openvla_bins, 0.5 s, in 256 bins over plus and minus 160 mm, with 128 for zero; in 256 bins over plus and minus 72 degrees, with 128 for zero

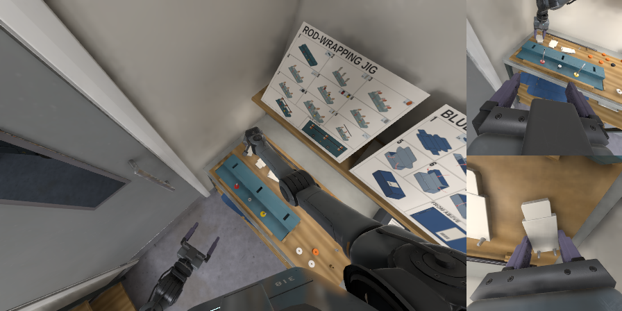R 111 -65 1021, 6 17 98, -95 -28 11, 53. L -111 320 687, 47 -57 68, 86 48 -18, 94. Base. Camera 956, 0 -36 -93

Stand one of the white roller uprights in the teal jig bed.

124 135 90 127 122 114 114 128 128 128 128 128 128 255 128 128 128
